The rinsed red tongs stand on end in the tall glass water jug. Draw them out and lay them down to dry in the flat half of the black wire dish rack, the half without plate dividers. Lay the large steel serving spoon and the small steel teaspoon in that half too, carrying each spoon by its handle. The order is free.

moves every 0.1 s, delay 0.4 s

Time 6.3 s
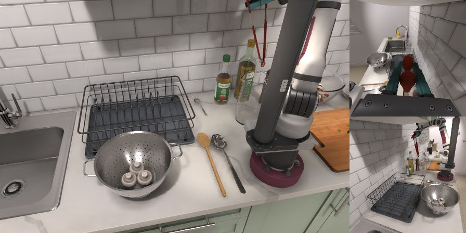C539 R561560479408538488491509599030

R456534491498493494500
R456533487499495493500
R457533484499496493500
R456532484500496492500
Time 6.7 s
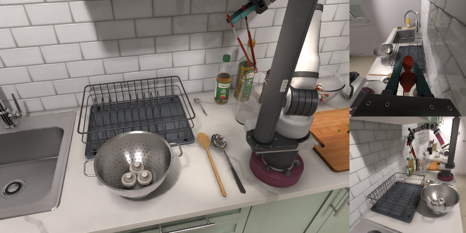C539 R547576484419549469476521595030

R455531485501497491500
R454529485502498490500
R453526484503498489500
R452522483504499488500
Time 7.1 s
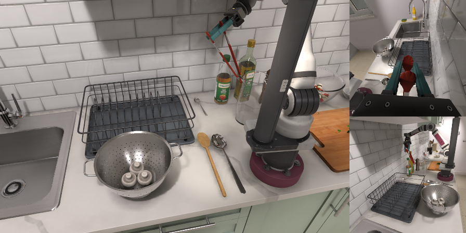C539 R529590479427555461470525592030

R451519483504500487500
R450516481505500487500
R451514481506501486500
R451513479506501486500
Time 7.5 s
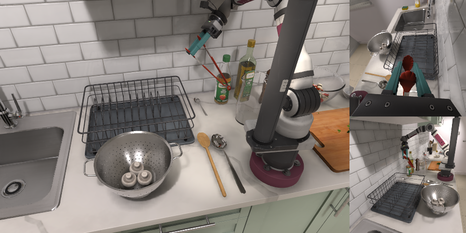C539 R510602472437566458469528591030

R451512478507502486500
R452513476508502487500
R453514475508503487500
R455516473508503487500
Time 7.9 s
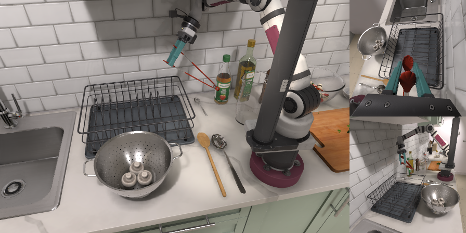C539 R490609465452580463474528593030

R457518472509504488500
R460523471510504489500
R464528471511504489500
R471536473511504490500
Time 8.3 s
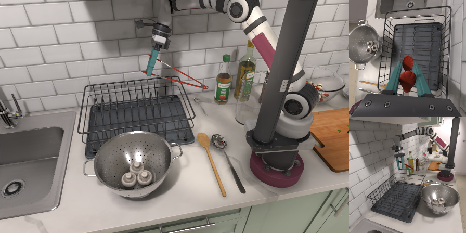C539 R470614455469591472482523596030

R478544478510504491500
R486551486508503492500
R494555492506502493500
R498553496
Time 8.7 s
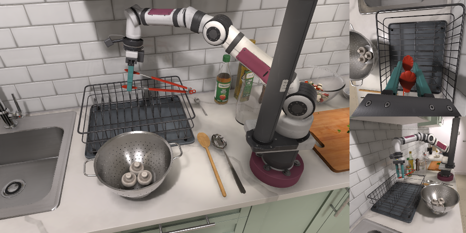C539 R454623444485598487491512599030

R500548499501500498500
R500538500
R500528500
R501519499
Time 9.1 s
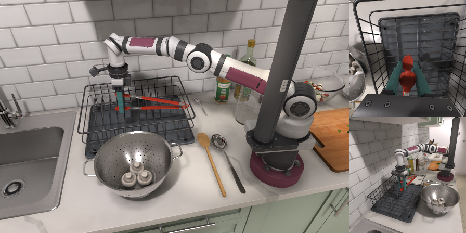C539 R448643437497600499496501600030

R501514499
R500507500
hold
R501500500
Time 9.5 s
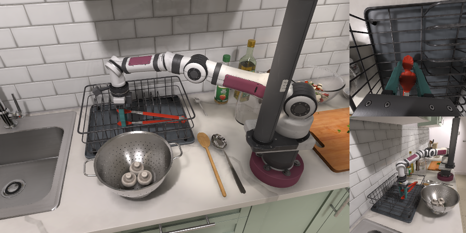C539 R447660437498600500496500600030

hold
hold
R501499500500500500510
R500500500500500500509
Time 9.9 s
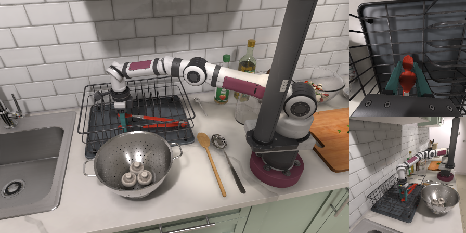C539 R447664437498600500496500600030

hold
hold
R501499499
R501494494
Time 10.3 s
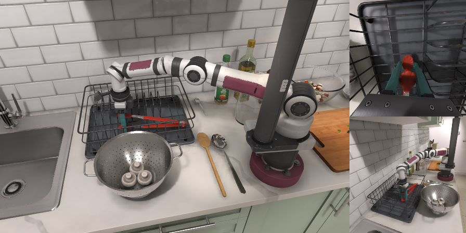C539 R448664437498600500496500600030

R501490487
R501492480
R501495476
R501492475
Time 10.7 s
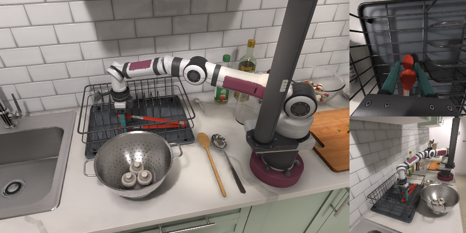C539 R448664437498600500496500600039

R501486479
R501480486
R501474495500500499500
R506468506500497498500
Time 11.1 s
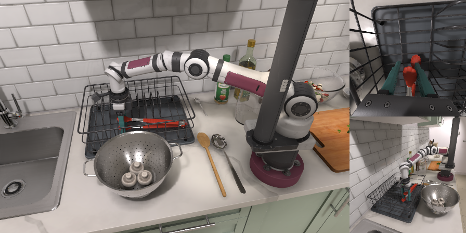C539 R448661429498600500496500600039

R514464515501493498500
R525469525501488497500
R533476531501484495500
R537483534502482494500
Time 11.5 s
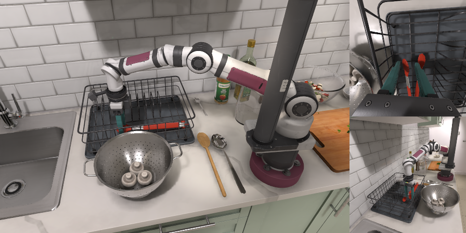C539 R448653424498600500496500600039

R539487534502482494492
R539490534502482494500
R540491535502481494500
R540492534502481495500
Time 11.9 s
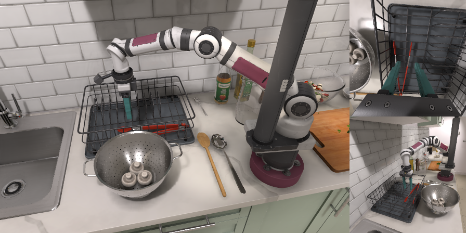C539 R457640433501600501481499598039

R540493534502481495500
R541494534502481495500
R541494534502481495500
R540495533502481495500
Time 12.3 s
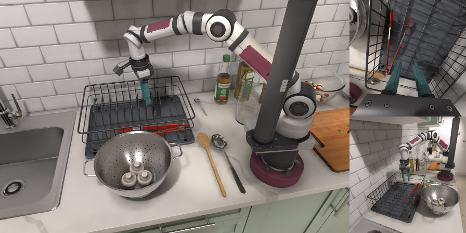C539 R473635447508600505455499590031

R540496533502481495500
R539497532502481496500
R538499531501481496500
R537502529501481496500
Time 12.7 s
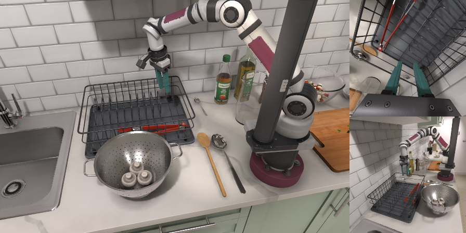C539 R490632460511599510433500574031

R534505527502481496500
R530512523502481497500
R526518518502481498500
R520524511502481499500
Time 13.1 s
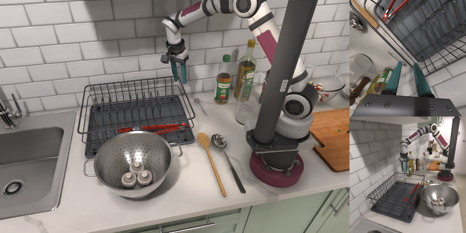C539 R506631473512598515415502553031

R515527506502481499500
R512529501503481500500
R511528496503481501500
R512527491503481502500
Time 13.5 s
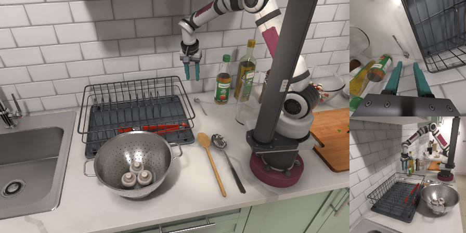C539 R518635483511597520404504529031

R512527489503483503500
R510527491502487503500
R506527494501492502500
R503522498
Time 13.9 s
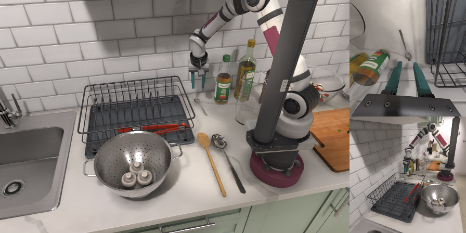C539 R524647483504597526400504501031

R500516501
R500508502
R500503501
hold
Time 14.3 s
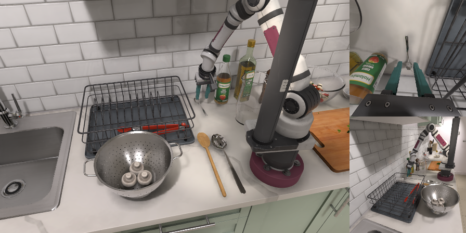C539 R528658480495596529402500482031

hold
R499505502
R499511504501501500500
R499515504
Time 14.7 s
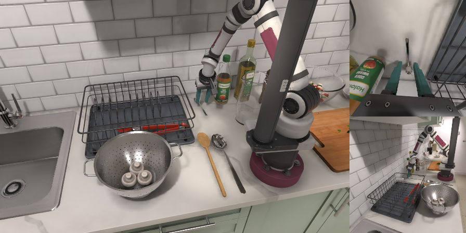C539 R528663480495596529402500481031

R499514503
R499511502
R500508501
hold
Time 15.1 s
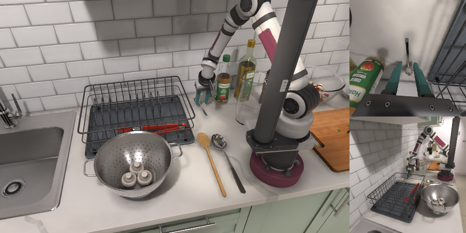C539 R528666481495595529402500482031

R500501500
hold
R500500500500500500469
hold
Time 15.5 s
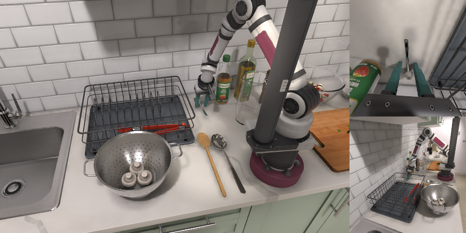C539 R528670482495595529402500482031

hold
hold
hold
hold
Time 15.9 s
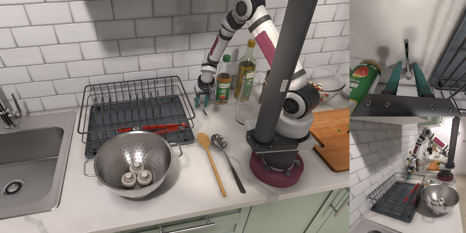C539 R528670482495595530402500482030

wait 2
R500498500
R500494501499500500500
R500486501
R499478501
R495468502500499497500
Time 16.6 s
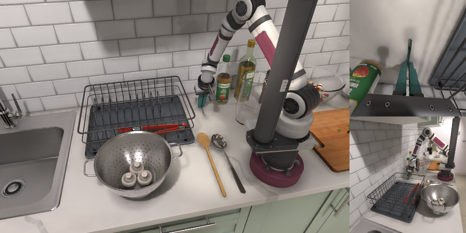C539 R528670482495595530402500482005

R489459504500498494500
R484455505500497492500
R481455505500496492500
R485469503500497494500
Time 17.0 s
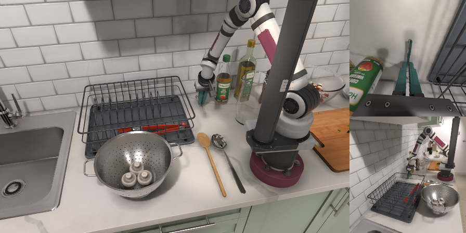C539 R528665482495596529402500482006

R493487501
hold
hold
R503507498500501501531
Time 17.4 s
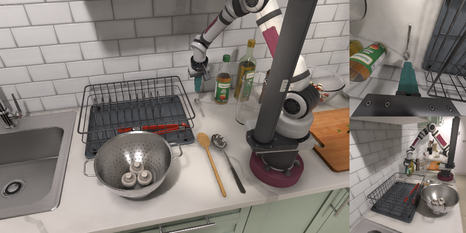C539 R522647484503596529403510478000

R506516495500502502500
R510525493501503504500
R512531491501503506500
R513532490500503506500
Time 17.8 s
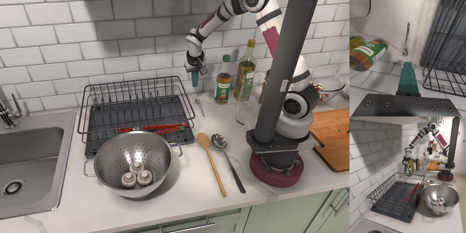C539 R520644484505596529403512477000

R512529491500503505500
R509522493499502504500
R506514495499501503500
R503507498
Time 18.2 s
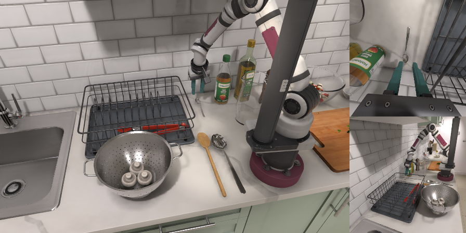C539 R524653482501595530402507481031

hold
hold
hold
R499506501
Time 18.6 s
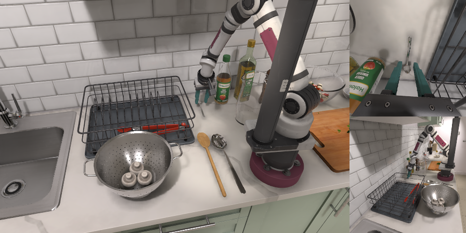C539 R527663479496596529401501484031

R498512502500499501500
R499514502
R499512502
R500509502
R500507502
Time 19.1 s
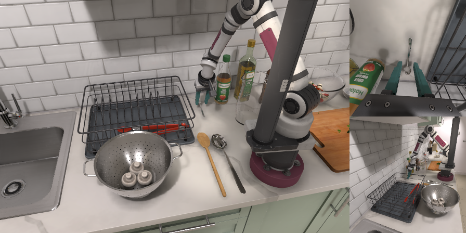C539 R528664479496596529401500484031

hold
hold
hold
R500500500500500500469
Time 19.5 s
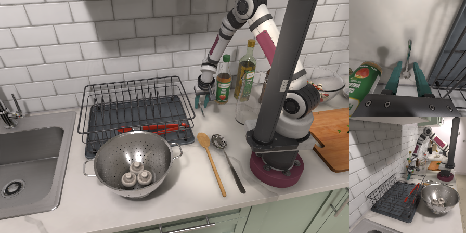C539 R527669479495596529401500483031

hold
hold
hold
hold
hold
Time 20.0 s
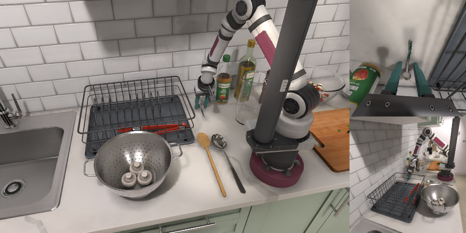C539 R527670480495596529401500483031

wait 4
R500495500
R500489500500500499500
R500479500
R498471502500499499500
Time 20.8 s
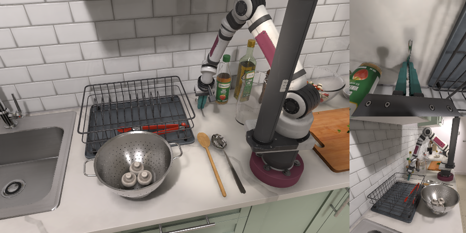C539 R527670480495596529401500483005

R492464506500498496500
R486459509500497493500
R481455509500496491500
R478454508499495491500
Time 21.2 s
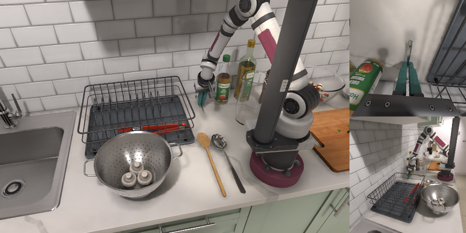C539 R527664480495596529402500483005

R474453505499493492500
R470455499500491494500
R462464490500489496500
R454476482499486497500
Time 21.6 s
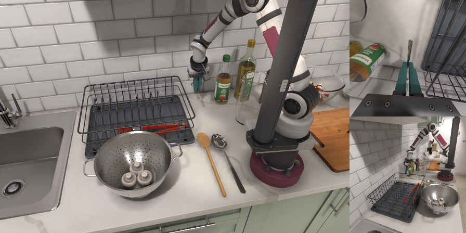C539 R521647483503596529403510478005

R449488476498484499500
R448496472498484501500
R449501469498484503500
R449504467498484503500
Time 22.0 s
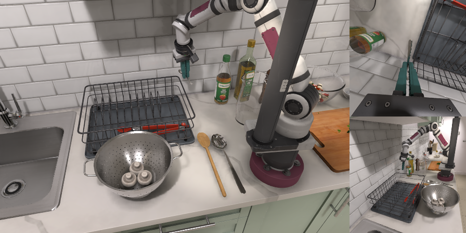C539 R507630481507596528408517465005

R450507466497483504500
R450508465497483504500
R451509464498484504500
R452511463498484505500
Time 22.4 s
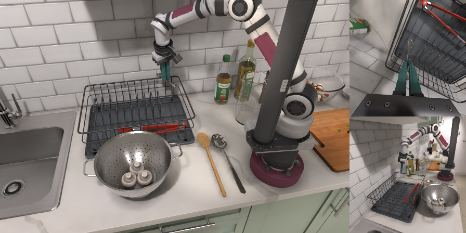C539 R486628469500596526418515444005

R453513463498483505500
R453514463498483505500
R453516463498483505500
R454519464498484506500
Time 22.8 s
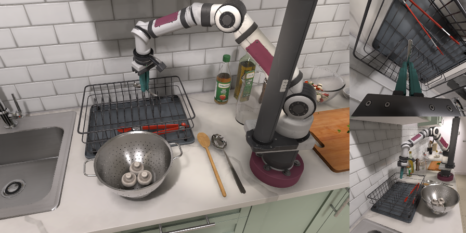C539 R466631454491597522433510427005

R457526468498485506500
R461533474498486505500
R472541484499490504500
R484544494
